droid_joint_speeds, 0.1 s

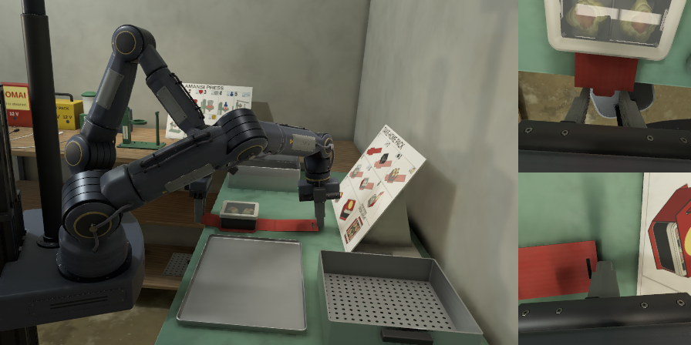R joints -1 63 26 54 -51 72 -36, 657 -112 22, 13 -6 -99, 91 -39 14, 0. L joints -49 35 -18 116 -9 43 17, 343 22 18, -2 0 -100, -39 -92 1, 40. Torso joints 473. Base. Camera 79 -1072 507, 35 89 -30, 93 -36 5

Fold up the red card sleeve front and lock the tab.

[-0.05, 0.09, 0.08, -0.46, 0.22, 0.49, -0.24, 1.00, -0.07, -0.07, -0.02, -0.09, -0.04, 0.16, 0.03, 0.64, 0.000, 0.000, 0.000, 0.00]
